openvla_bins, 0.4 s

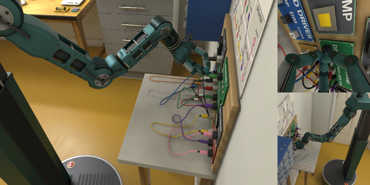R 256 -85 890, 81 59 6, 8 0 -100, 2, tips 0 -12 152, 2 1 147, -12 7 152. Camera 746, -6 -72 -69

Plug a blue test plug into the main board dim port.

134 129 127 128 128 128 0 128 130 127 126 126 127 131 127 126
